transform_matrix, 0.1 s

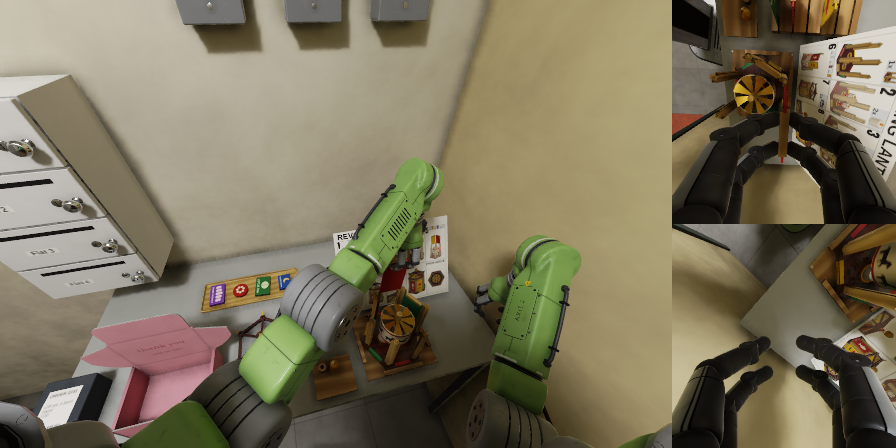R 461 -410 224, 12 -6 -99, 49 87 0, 26, tips 18 -21 147, 18 21 147, -18 20 146, -18 -21 146. L 550 -158 317, 0 0 -100, 96 27 0, 4, tips 19 10 145, 18 -10 146, -18 -11 146, -18 9 146. Base. Camera 118 0 840, 74 2 -67, 2 -100 0
right matrix: -0.865 0.487 0.119 0.461 0.482 0.874 -0.064 -0.410 -0.135 0.002 -0.991 0.224; gripper: 0.026; thumb: 0.018 -0.021 0.147; index: 0.018 0.021 0.147; middle: -0.018 0.020 0.146; ring: -0.018 -0.021 0.146
left matrix: -0.272 0.962 0.000 0.550 0.962 0.272 -0.003 -0.158 -0.003 -0.001 -1.000 0.317; gripper: 0.004; thumb: 0.019 0.010 0.145; index: 0.018 -0.010 0.146; middle: -0.018 -0.011 0.146; ring: -0.018 0.009 0.146
base: 0.000 0.000 0.000

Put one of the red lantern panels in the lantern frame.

right matrix: -0.865 0.487 0.120 0.461 0.482 0.874 -0.064 -0.410 -0.135 0.003 -0.991 0.224; index: 0.018 0.020 0.147; ring: -0.018 -0.020 0.146
left matrix: -0.271 0.962 0.000 0.550 0.962 0.271 -0.004 -0.159 -0.004 -0.001 -1.000 0.301; gripper: 0.000; thumb: 0.019 -0.009 0.135; index: 0.018 0.021 0.127; middle: -0.018 0.018 0.128; ring: -0.018 -0.021 0.128
